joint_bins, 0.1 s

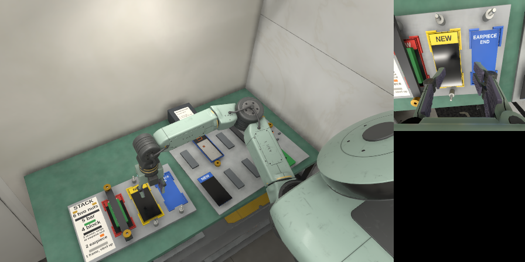R joints 18 108 -88 107 -72 86 95, 609 286 84, 0 1 -100, -12 -99 -1, 60. Torso joints 588. Base. Camera 62 479 1021, 56 -39 -73, -53 -84 4

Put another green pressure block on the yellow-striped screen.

143 129 132 138 131 127 135 149 128 128 128 128
